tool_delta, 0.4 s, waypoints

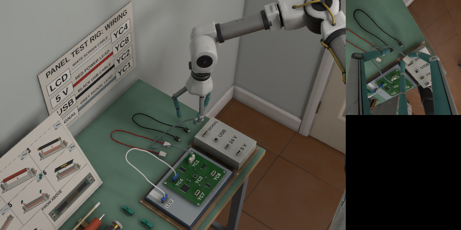R 78 1339 1074, -5 100 -4, 97 4 -25, 43, tips 0 -51 199, 20 10 202, -10 3 200. Base. Camera 1437, 0 78 63, 100 0 0

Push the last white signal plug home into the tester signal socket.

R480530502496506535486t500500500i490496497m508502499 B500500500
